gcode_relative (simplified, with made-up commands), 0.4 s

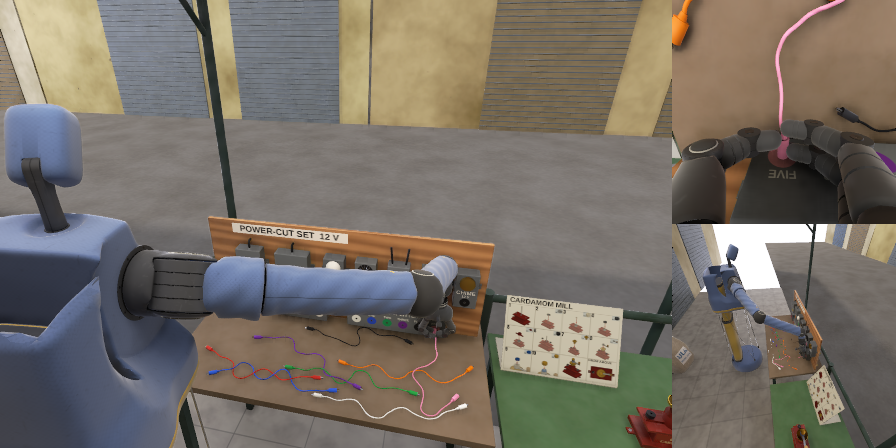R 696 -883 51, 14 -2 -99, 12 99 0, 1, tips 0 -14 159, 15 5 160, -15 14 161. Base. Camera -593 -644 1197, 88 11 -46, 11 -99 -1

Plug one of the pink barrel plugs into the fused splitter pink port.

G91 G1 X1.2 Y-0.3 Z-1.1 A0.2 B0.0 C0.3 S22.6
M100 (thumb) 0.0 -15.2 4.1
M100 (index) 0.0 17.0 2.8
M100 (middle) 0.0 13.1 3.0
